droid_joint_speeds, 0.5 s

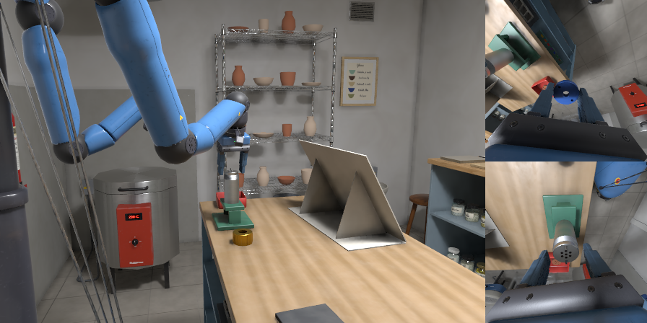R joints -17 20 93 11 -104 -46, 547 -31 186, 10 23 -97, -92 40 0, 64. L joints -5 2 125 0 -111 17, 467 184 227, 28 -2 -96, -20 98 -8, 46. Torso joints 825. Base. Camera -271 -897 414, 70 70 -17, 70 -71 -1

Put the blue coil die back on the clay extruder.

[0.03, 0.01, 0.15, 0.02, -0.15, 0.10, 0.31, 0.00, 0.00, 0.00, 0.00, 0.00, 0.00, 0.61, 0.000, 0.000, 0.000, 0.000]
